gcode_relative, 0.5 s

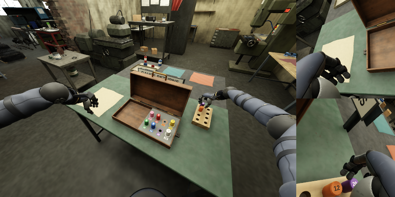R 691 -441 115, 0 0 -100, 94 34 0, 39, tips 15 20 124, 24 73 125, 6 74 125, -10 40 66, -22 39 60. L 501 302 274, 0 0 -100, -100 0 0, 34, tips 15 -22 124, 21 -72 125, 4 -71 125, -13 -73 122, -28 -74 109. Base. Head 0 42. Camera 134 0 681, 74 0 -67, 0 -100 0

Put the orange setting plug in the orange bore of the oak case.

T1 G91 G1 X0.3 Y-0.3 Z-31.4
